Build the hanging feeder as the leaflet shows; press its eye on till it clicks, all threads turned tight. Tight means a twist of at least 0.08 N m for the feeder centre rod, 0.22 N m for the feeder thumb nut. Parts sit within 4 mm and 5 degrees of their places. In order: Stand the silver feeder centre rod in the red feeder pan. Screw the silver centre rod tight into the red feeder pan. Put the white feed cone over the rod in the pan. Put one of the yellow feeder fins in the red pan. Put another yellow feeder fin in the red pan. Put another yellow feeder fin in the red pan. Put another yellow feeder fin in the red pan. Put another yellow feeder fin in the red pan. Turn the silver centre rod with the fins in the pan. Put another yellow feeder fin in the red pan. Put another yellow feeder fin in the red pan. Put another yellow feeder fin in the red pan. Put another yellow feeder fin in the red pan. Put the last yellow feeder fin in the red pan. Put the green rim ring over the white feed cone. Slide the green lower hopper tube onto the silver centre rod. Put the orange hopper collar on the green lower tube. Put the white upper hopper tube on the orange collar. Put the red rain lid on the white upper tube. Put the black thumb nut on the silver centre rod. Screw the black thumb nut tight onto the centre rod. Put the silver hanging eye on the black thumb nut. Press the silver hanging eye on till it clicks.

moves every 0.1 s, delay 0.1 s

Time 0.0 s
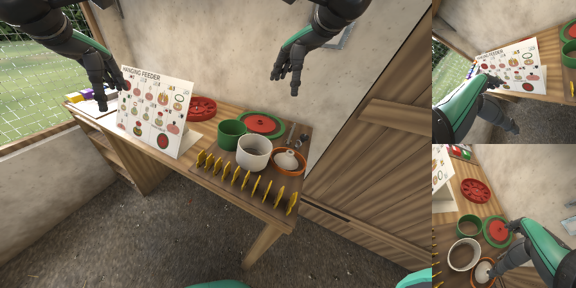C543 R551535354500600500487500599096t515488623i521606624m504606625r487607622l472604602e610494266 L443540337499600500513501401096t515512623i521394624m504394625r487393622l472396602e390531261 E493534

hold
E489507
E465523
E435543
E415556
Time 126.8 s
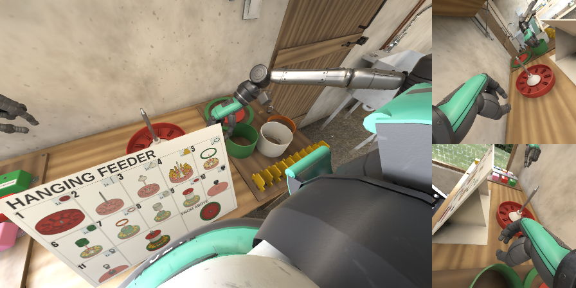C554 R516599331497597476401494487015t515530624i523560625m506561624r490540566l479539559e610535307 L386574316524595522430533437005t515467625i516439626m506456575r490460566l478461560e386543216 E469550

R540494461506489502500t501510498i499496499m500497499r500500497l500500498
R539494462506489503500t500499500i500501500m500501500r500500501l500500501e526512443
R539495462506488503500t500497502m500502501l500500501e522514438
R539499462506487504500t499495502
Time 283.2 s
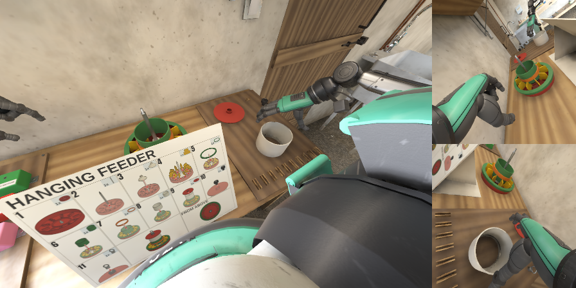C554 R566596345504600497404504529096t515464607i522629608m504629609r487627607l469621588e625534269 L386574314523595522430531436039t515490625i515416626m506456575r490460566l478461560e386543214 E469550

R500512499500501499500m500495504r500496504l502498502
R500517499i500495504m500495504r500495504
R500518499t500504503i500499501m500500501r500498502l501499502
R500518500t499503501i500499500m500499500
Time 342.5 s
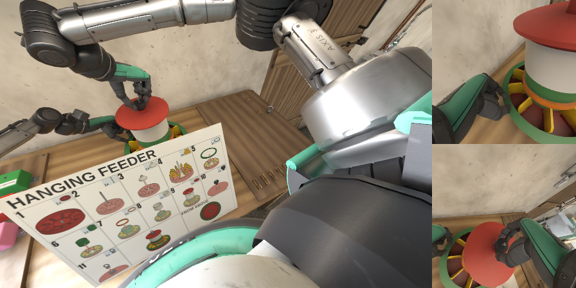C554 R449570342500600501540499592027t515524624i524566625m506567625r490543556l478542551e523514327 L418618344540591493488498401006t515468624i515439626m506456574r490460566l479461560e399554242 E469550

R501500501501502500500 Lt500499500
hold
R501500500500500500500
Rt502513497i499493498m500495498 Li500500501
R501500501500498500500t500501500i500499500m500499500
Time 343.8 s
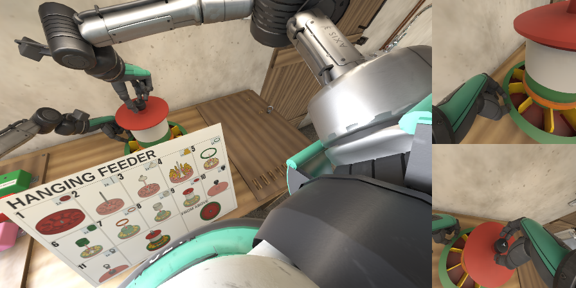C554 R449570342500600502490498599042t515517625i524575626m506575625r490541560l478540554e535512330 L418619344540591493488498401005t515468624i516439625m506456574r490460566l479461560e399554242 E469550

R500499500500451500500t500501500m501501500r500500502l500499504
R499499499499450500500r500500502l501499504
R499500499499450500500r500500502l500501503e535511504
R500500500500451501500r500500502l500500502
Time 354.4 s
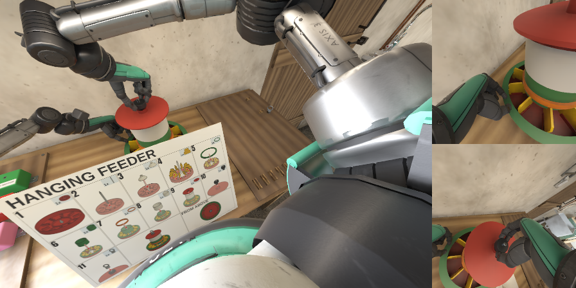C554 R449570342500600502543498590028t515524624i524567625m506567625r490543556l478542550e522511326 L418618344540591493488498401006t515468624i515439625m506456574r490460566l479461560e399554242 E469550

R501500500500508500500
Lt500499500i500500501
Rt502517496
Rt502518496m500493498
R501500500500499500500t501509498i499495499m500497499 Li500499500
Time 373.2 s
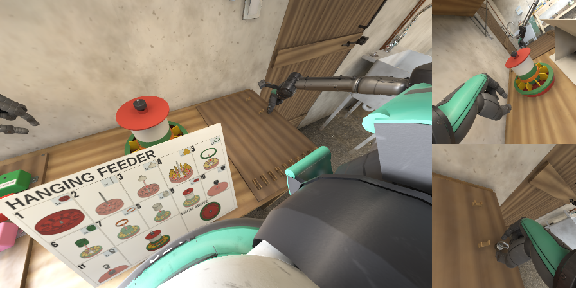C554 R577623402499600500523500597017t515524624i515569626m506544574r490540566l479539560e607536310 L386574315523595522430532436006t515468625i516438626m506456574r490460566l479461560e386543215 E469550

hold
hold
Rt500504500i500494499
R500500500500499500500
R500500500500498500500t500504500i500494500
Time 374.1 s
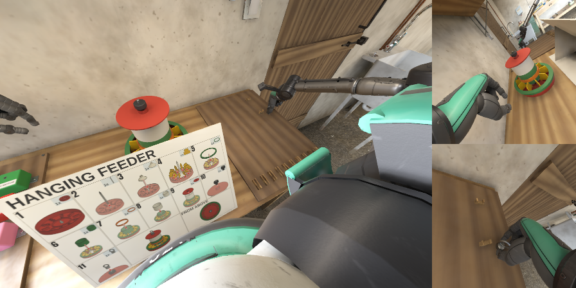C554 R577623402499600500520500598008t515530624i515562626m506543574r490540566l479539560e607536310 L386574315523595522430532436006t515468625i516438626m506456574r490460566l479461560e386543215 E469550

R500500500500498500500t501507498i502491497m500500498r500500498l500500498
R500500500500498500500t501512496i502485495m500500497r500500497
R500498500t501513496m500500497r500500497l501500497
R500488500t501513496i502487496m500500497r500500497
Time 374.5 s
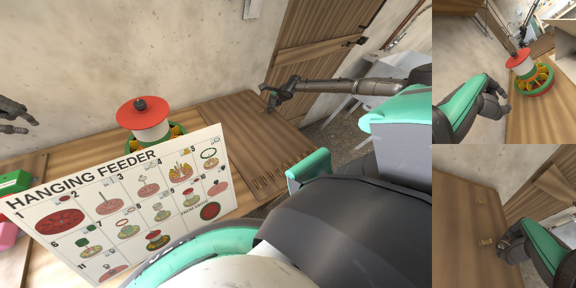C554 R577623402500600500517500599006t515531624i516560625m506544572r490540564l478539558e607536310 L386574315523595522430532436006t515468625i516438626m506456574r490460566l479461560e386543215 E469550

R499477500501499500500m500500497r500500497l501501498
R492468496500497500500t501507498i501494498m500500497r500500497l501500498
R483462491500495500500t500503499i500497499m500500497r500500497l500500498
R472462485500493500500t499491503i498509503m500500506r500500505l500499504
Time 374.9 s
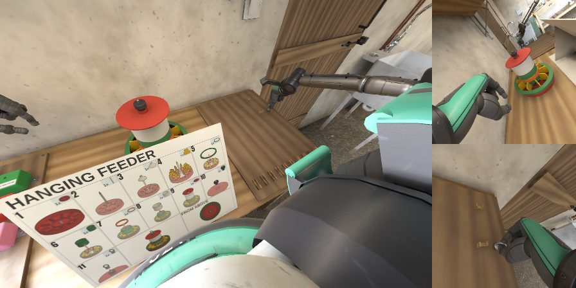C554 R575612401499600500514500599000t516541621i517550622m507544568r490540561l479540555e611536305 L386574315523595522430532436006t515468625i516438626m506456574r490460566l479461560e386543215 E469550

R464467480500493500500t500497502i499504502m500500505r500500505l500500504
R459472477500493500500t500495503i499507503m500500506r500501505l500500504
R457475476500493500500t500502501i500500501
R456477476499493500500t500503501i500498501r500500501
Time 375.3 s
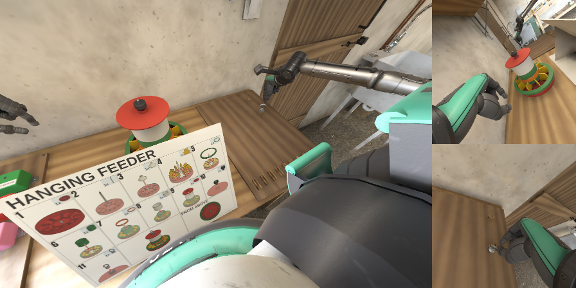C554 R559599392500600501503499600000t515535624i516557625m507544574r490540565l479539559e613536303 L386574315523595522430532436006t515468625i516438626m506456574r490460566l479461560e386543215 E469550

R455479476499493500500t500505500i500496500
R457481477499494500500t500505500i501495500
R474489486499496500500
R492496496t500506498i501494498m500500499r500500499
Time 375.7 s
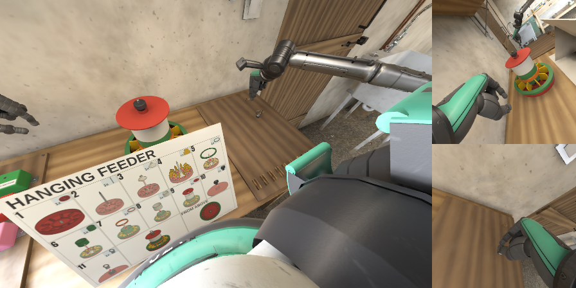C554 R541590382500600500494500600000t515540625i517553626m507544574r490540566l479539559e611535306 L386574315523595522430532436006t515468625i516438626m506456574r490460566l479461560e386543215 E469550

R500500500500500501500t501512496i502488496m500500497r500500497l500500497
Rt500507498i501493498l501500497
Rt500504499i500495499m500500497r500500497
Rt500505499m500500497r500500497l500500498
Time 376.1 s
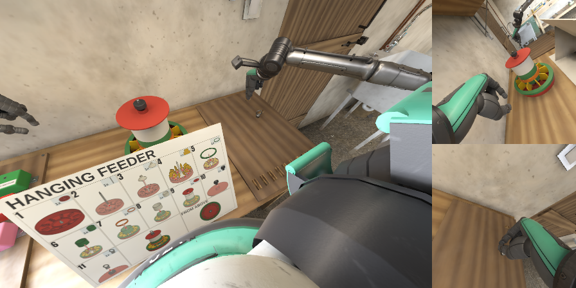C554 R540590382500600500494500600000t515541624i517552626m507544572r490540563l479539557e611535306 L386574315523595522430532436006t515468625i516438626m506456574r490460566l479461560e386543215 E469550

R503497502500499500500t500503499i500497499l500500498
R511491507500498500500t501497499i500505500m500500501r500500501l500500501
R521493512500496500500t500488500i499514501m500500504r500501503
R529508515500494500500t500484499i498519500m500500505r499501503l500499503
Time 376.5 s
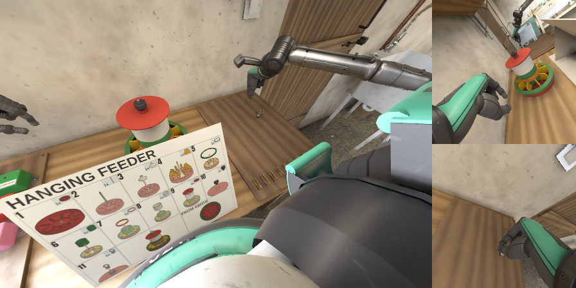C554 R543587384500600500491500600000t515538624i517552626m507544570r491540562l479539556e612535304 L386574315524595522430532436006t515468625i516438626m506456574r490460566l479461560e386543215 E469550

R532525515500493500500t500487500r500500502l500500502
R529535514500493500500r500500502l500500502
R523538513500494500500t500498500
R517536510500495500500
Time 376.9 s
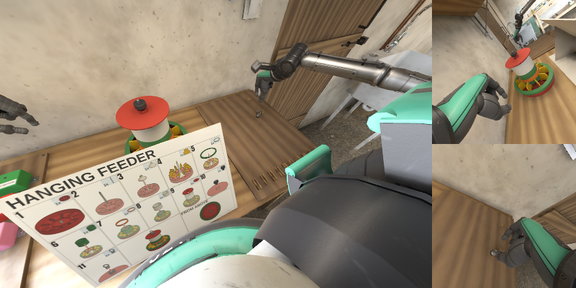C554 R556599390500600500481500598017t515524624i515570626m507544574r490540565l479539559e614536301 L386574315523595522430532436006t515468625i516438626m506456574r490460566l479461560e386543215 E469550

R512530507500496500500
R507522504
R503514502501499500500
hold
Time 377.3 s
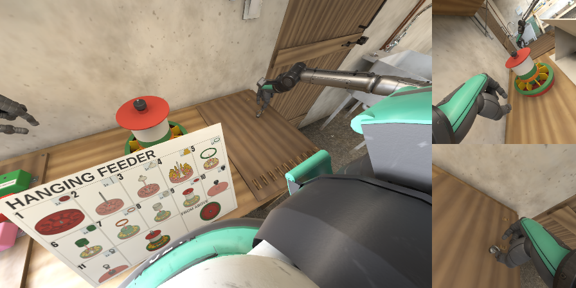C554 R561611393500600499476501597018t515524624i515570626m507544575r490541566l479539559e612536303 L386574315523595522430532436006t515468625i516438626m506456574r490460566l479461560e386543215 E469550

hold
hold
hold
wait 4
R502508500
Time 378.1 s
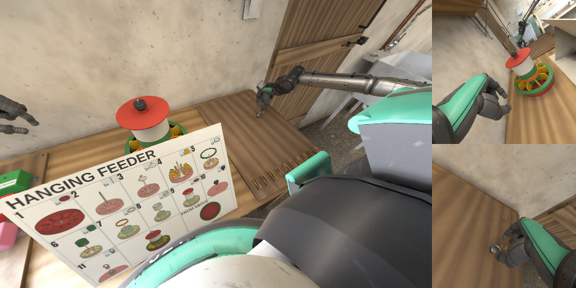C554 R561612393500600500476500597018t515524624i515570626m507544575r490541566l479539559e612536303 L386574315523595522430532436006t515468625i516438626m506456574r490460566l479461560e386543215 E469550

R503516500499501499500
R502519500
R501519500
R501519499
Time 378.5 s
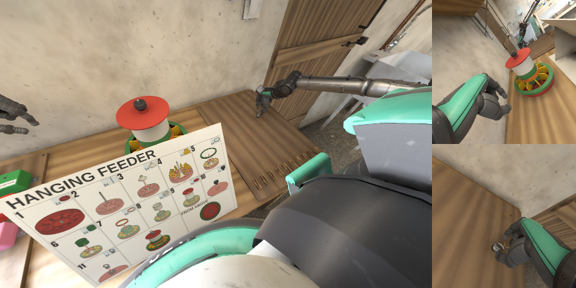C554 R561618393500600499477501597018t515524624i515570626m507544575r490541566l479539559e611537306 L386574315523595522430532436006t515468625i516438626m506456574r490460566l479461560e386543215 E469550

R501516499
R500509499
hold
hold
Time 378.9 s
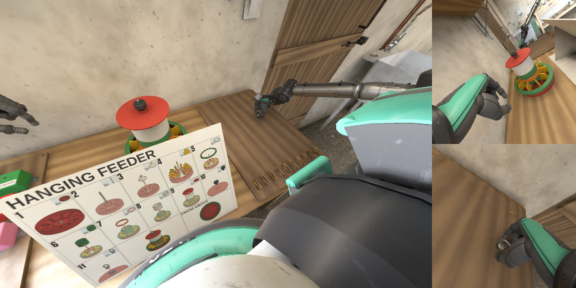C554 R561623393501600499477501597018t515524624i515570626m507544574r490541566l479539559e610537307 L386574315523595522430532436006t515468625i516438626m506456574r490460566l479461560e386543215 E469550

R500501500500499500500t500505500i500495500
R500502500
R500502500500499500500t500505500i500495500
R500501499500498500500t500504500i500494500
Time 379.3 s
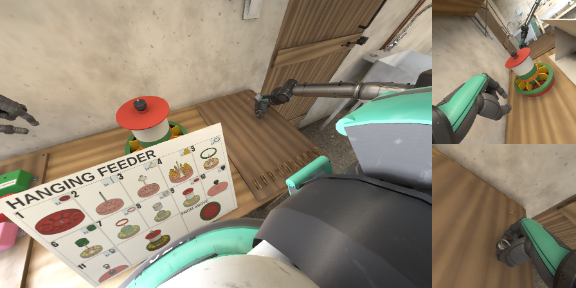C554 R561624394500600500476500597012t515528624i515566626m507543573r490541566l479539559e609537307 L386574315523595522430532436006t515468625i516438626m506456574r490460566l479461560e386543215 E469550

Rt500504500i501495500
R501501499500499500500i501494500
R501502500500498500500t500502499i500496499
Rt501507498i501491497m500500499r500500499l500500499
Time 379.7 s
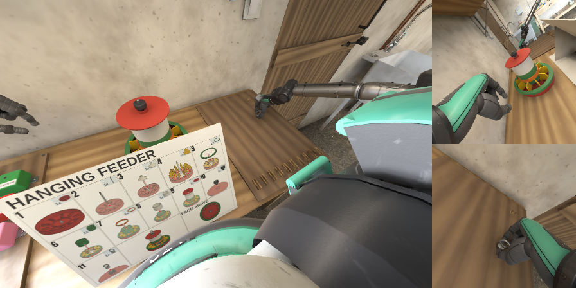C554 R561624394500600500474500596008t515530625i515562626m507544573r490541566l479539559e610537307 L386574315523595522430532436006t515468625i516438626m506456574r490460566l479461560e386543215 E469550

R500501499499499500500t501513496i502487495m500500497r500500497l501500497
R500499499500498500500t501515496i502486495
R501489500m500500497r500500497l501501497
R499478499t501511497i501491497m500500497r500500497l501500498
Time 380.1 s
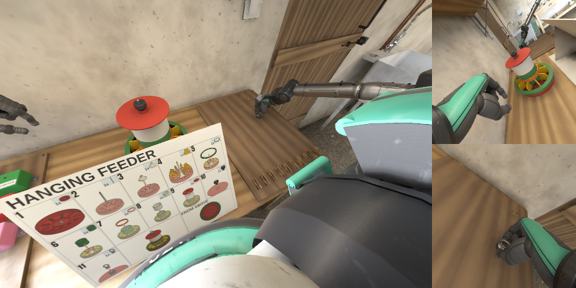C554 R562623393500600500471500596006t515530624i516560625m507544571r490541563l479539557e610537306 L386574315523595522430532436006t515468625i516438626m506456574r490460566l479461560e386543215 E469550

R488472494500499500500t501507499i501495499m500500497l500500498
R476470489500498500500m500500497r500500497l500500498
R466470485500498500500t501507498m500500497
R462470482500498500500t501508498i501492498m500500497r499501498l500501498
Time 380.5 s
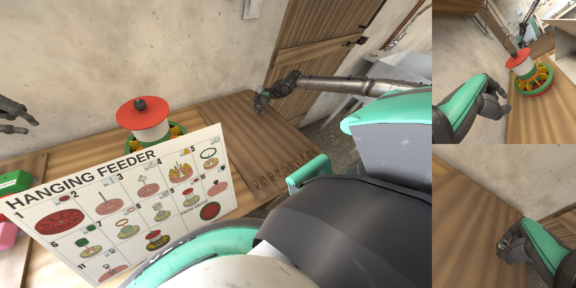C554 R554611390500600500469500595007t515531625i516561626m507544567r491540560l479540554e612536304 L386574315523595522430532436006t515468625i516438626m506456574r490460566l479461560e386543215 E469550

R460471480t501509497i501490497m500500497r499501498
R460471480499498500500t502510497i502488496m500501498
R461470480t502512497i502487496m500501498r500501498l500501499
R461468481500498500500t502513496i502486495l500501499
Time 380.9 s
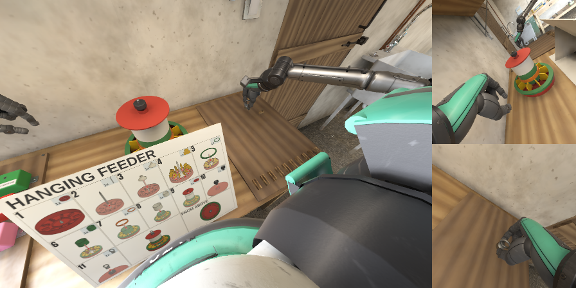C554 R537598381500600500467500594007t515531624i516561626m507545564r490541558l479541552e610535306 L386574315523595522430532436006t515468625i516438626m506456574r490460566l479461560e386543215 E469550

R463466482500498500500t502514496r500501499l500501499
R464465482499498501500r500501499
R463466482499498501500e486489516 Le500501500
R462468482500498500500
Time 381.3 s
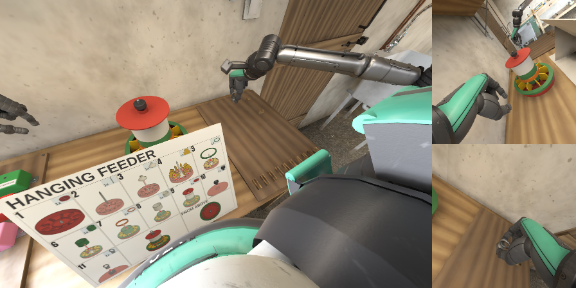C554 R521584373500600500464500593007t515531624i515560625m507545563r490542556l478542551e605532312 L386574315523595522430532436006t515468625i516438626m506456574r490460566l479461560e386543215 E469550

R459472482500498500500t502512496i502489496
R456478480t501514496i502487496
R454481480500498500500t501509498i501492498
R453483480500498500500t501507498i501493498
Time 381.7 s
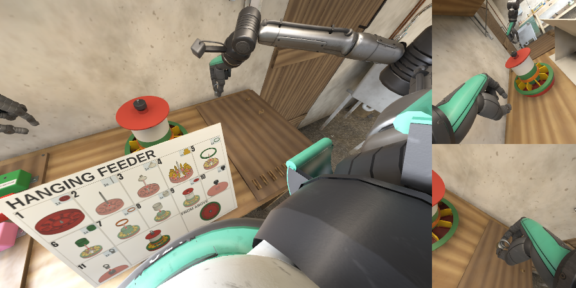C554 R503572364500600500462500592007t515531624i515561625m507545563r490543556l478542551e594526322 L386574315523595522430532436006t515468625i516438626m506456574r490460566l479461560e386543215 E469550

R453484480t501505499i501493498e460482521
R453485479499499501500i501493498m499500501r500500501e458482518
R453486480t501506498l501499501e458484515
R453488480500499500500i501494498m500499502e454487513
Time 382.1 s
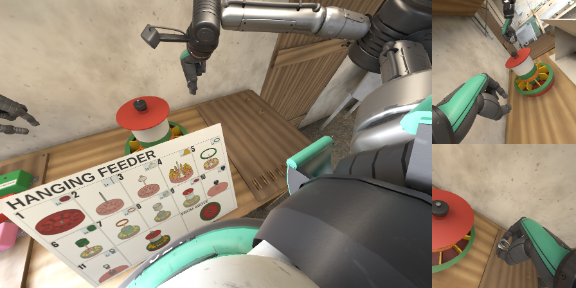C554 R482566355500600499460501592008t515530624i515561626m506545563r490543557l478542551e575519330 L386574315523595522430532436006t515468625i516438626m506456574r490460566l479461560e386543215 E469550

R452488480e453485509
R452490479500499501500r500500501
R455492480500499501500
R460493482
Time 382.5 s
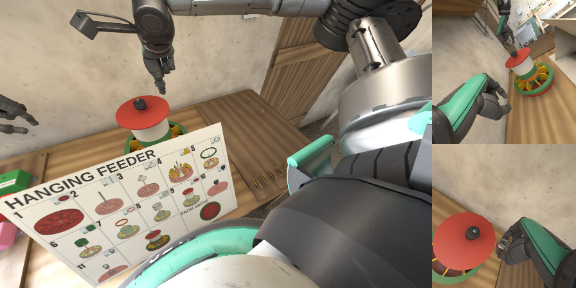C554 R462560346500600500459500591007t516530624i516561625m507544565r490542558l479541552e555513333 L386573315523595522430532436006t515468625i516438626m506456574r490460566l479461560e386543215 E469550

R470497487500499500500
R480501491
R491501496500499501500
R498500499
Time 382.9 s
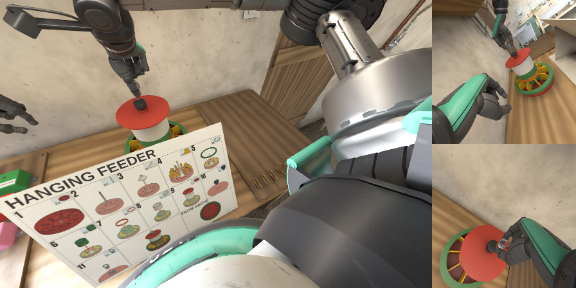C554 R450560341501600500458500591007t516530624i516561625m507544565r490542558l479541552e545513332 L386573315523595522430532436006t515468625i516438626m506456574r490460566l479461560e386543215 E469550

hold
hold
hold
hold
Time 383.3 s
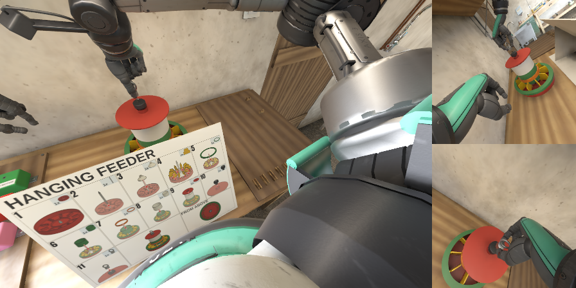C554 R450560341500600500458500591007t516530624i516561625m507544565r490542558l479541552e545513332 L386573315523595522430532436006t515468625i516438626m506456574r490460566l479461560e386543215 E469550

hold
hold
R501504501501501500500
R501508502502502500500e498500500
R500509501e498500500
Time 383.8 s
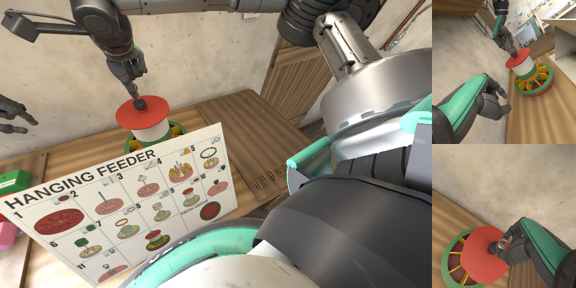C554 R450562342500600501459499591007t516530624i516561625m507544565r490542558l479541552e545513332 L386574315523595522430532436006t515468625i516438626m506456574r490460566l479461560e386543215 E469550

R500508500e499500500
R501508500
R501506500
R501504500
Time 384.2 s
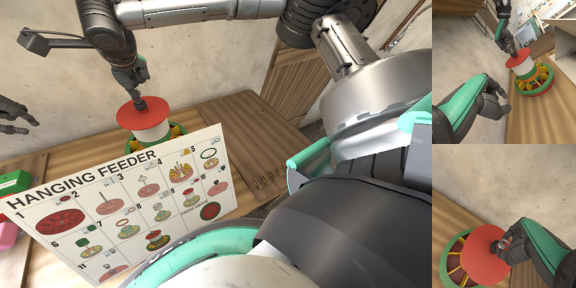C554 R450565342500600502459498591007t516530624i515561625m507544565r490542558l479541552e545514333 L386574315523595522430532436006t515468625i516438626m506456574r490460566l479461560e386543215 E469550

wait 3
R500500500
hold
hold
Rt500503499i501497499
Rt500501500i500499500
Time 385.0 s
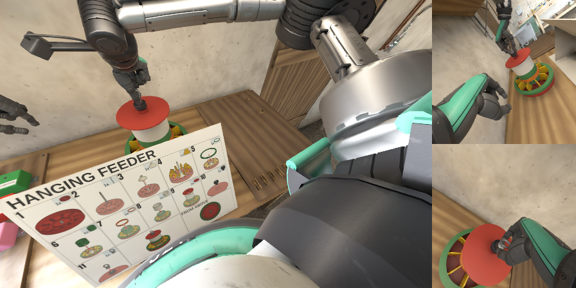C554 R450566342500600502459498591007t516530624i516561625m507544565r490542558l479541552e545514333 L386574315523595522430532436006t515468625i516438626m506456574r490460566l479461560e386543215 E469550

Rt500499500i500501500
Rt500498500i499502500
R500499500
hold
R500498500500502500500i500502500m500500502r500500502l500499502
R500497499500504500500t500501500m500499505r500500503l500498503
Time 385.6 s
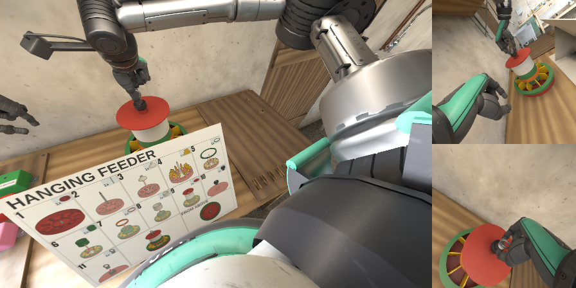C554 R450566342500600502460499591010t516528624i515564625m507544565r490542558l479541552e544514333 L386574315523595522430532436006t515468625i516438626m506456574r490460566l479461560e386543215 E469550

R500496499500506500500m500500504r500498506l500499505
R500496499500507500500t500500501m499501504
R500496500499508500500m499501503l500500503
R500496500499508500500r500500502
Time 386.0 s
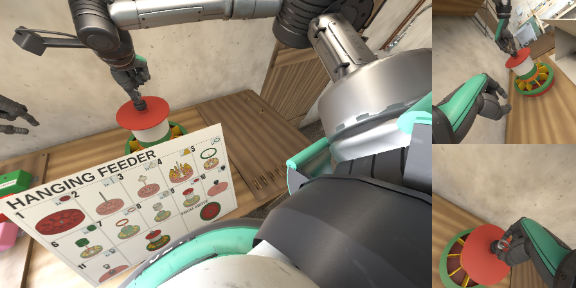C554 R450564342500600501468499595011t516528624i515566626m506544570r490540564l478539557e542513332 L386574315523595522430532436006t515468625i516438626m506456574r490460566l479461560e386543215 E469550

R500496499500507500500m500500502l500500502
R500496499500506500500m500500502
R500497499500506500500r500500501
R500497500500506500500m500500502
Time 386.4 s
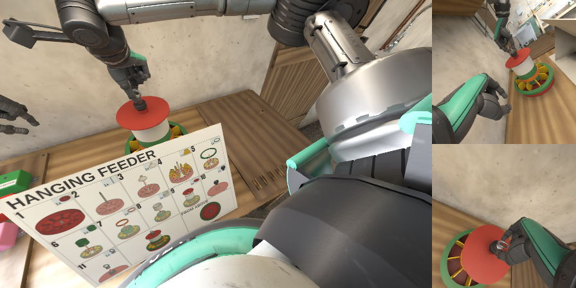C554 R450563342500600501479499598011t515528625i515566626m506544573r490541566l478539559e539513331 L386574315523595522430532436006t515468625i516438626m506456574r490460566l479461560e386543215 E469550

R500498500499504500500l501500500
hold
hold
Rt500504500i500497500
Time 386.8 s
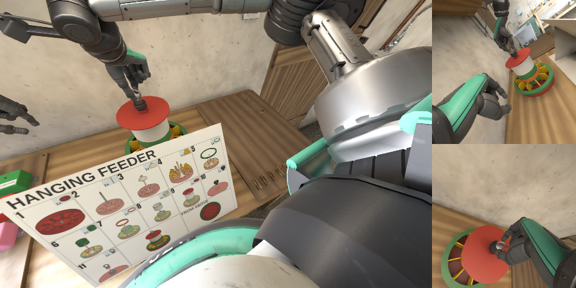C554 R450562342500600500483500599011t515528625i515566626m506544574r490541566l479539559e538512331 L386574315523595522430532436006t515468625i516438626m506456574r490460566l479461560e386543215 E469550

Rt499506500i500495500
Rt499506500i500494500
Rt500506500i501494500
Rt500506500i501494500
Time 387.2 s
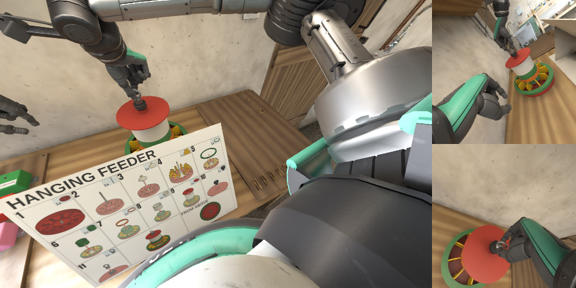C554 R450562342500600500483500599002t515535625i516560626m506544574r490541566l479539559e538512331 L386574315523595522430532436006t515468625i516438626m506456574r490460566l479461560e386543215 E469550

Rt500506500i501494500
Rt500506500i500494500
Rt500503499
Rt501510497i502491497m500500499r500500499l500500499
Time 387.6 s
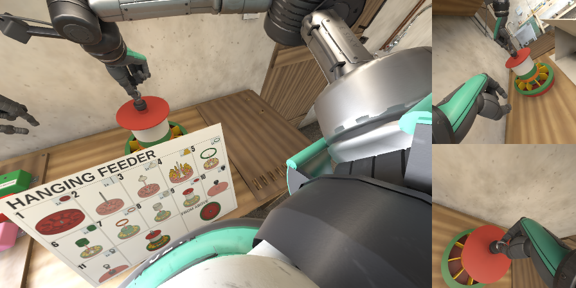C554 R450562342500600500483500599000t515541625i516554626m506544574r490541566l479539559e538512331 L386574315523595522430532436006t515468625i516438626m506456574r490460566l479461560e386543215 E469550

Rt502519493i504481492m500500497r500500497l500500498
R501501500t502521492i504480491l501500497
Rt501512496i502489496m500500497r500500497
Rt502510497i502490497m500500497r500500497l501500497
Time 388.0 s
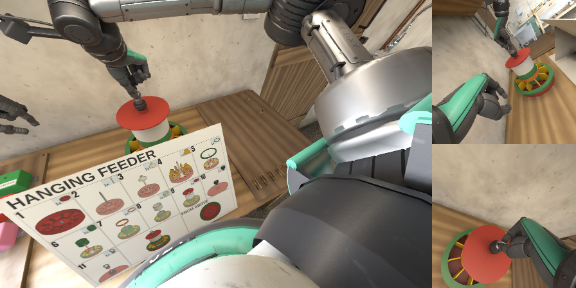C554 R450562342500600500483500599000t514543624i516552626m506544571r490540563l479539557e539513331 L386574315523595522430532436006t515468625i516438626m506456574r490460566l479461560e386543215 E469550

R500500500t503520492i504480491m500500497
R500501500t503519492i504480491m500500497r500500497l500500498
R500504500i503481492m500500497l500501498
R500506499t502517493i503483493m500500497r499501498
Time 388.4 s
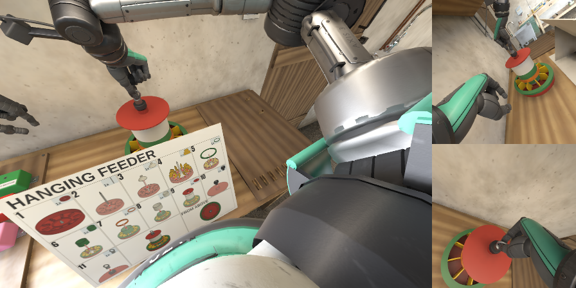C554 R450563342500600500483500599000t514543624i517552626m506544567r491540560l479540554e538513331 L386574315523595522430532436006t515468625i516438626m506456574r490460566l479461560e386543215 E469550

R500508499t502511496i502489496m500500499l500501500
R500511500t501507498i500491497m500500501r500501501l500500501
R500514500m500500503r500500502l500500502
R500516500r500500502
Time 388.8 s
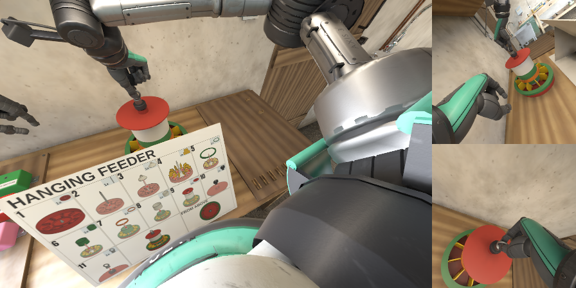C554 R449563342499600501483499599000t513544624i517553626m506544567r490541560l479540554e538513332 L386574315523595522430532436006t515468625i516438626m506456574r490460566l479461560e386543216 E469550

hold
Rm500500501r500500501l500499501
R501515500499500498500
hold
hold
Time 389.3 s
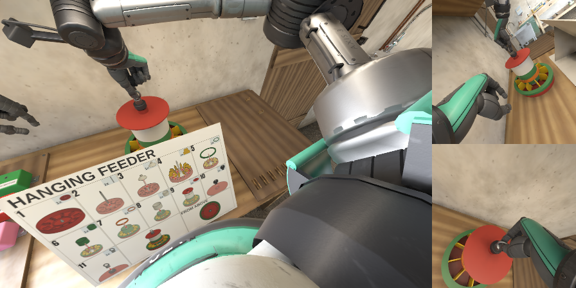C554 R449563342499600501483499599000t513544624i516553626m506544569r490541562l478539556e538514332 L386574315523595522430532436006t515468625i516438626m506456574r490460566l479461560e386543216 E469550

R501512501e499501500
R501508501e500497499
R501505500e500500500
R501501500
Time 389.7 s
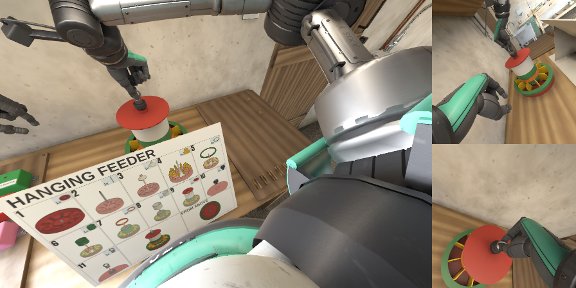C554 R449563342499600501483499599000t513544624i517552626m506544569r490541562l478539556e538512331 L386574315523595522430532436006t515468625i516438626m506456574r490460566l479461560e386543216 E469550

R501498500
R500495500t502508498
R500495499
Rt503510497i502490497
